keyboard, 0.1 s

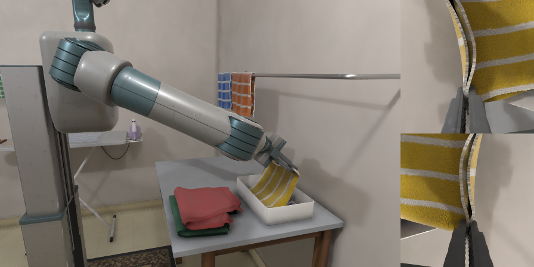R 380 385 943, 76 62 18, 61 -78 15, 6. L 338 387 1113, 76 62 20, -61 78 -15, 6. Base. Camera 1392, 0 24 97, 100 0 0

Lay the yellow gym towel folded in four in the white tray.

R> d2 f4 x1 L> d2 f4 x1
